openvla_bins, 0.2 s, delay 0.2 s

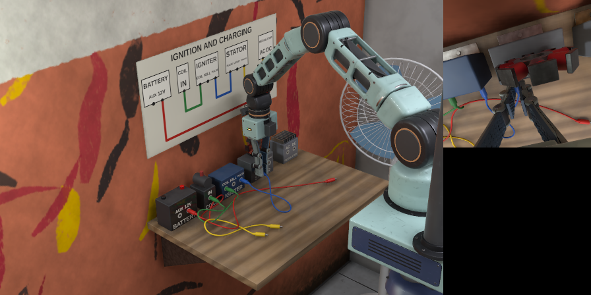R 124 66 1891, 7 89 44, 69 -36 63, 10. Base. Camera 986, -5 -89 -46

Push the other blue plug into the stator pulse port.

127 127 129 128 128 128 0 128 128 128
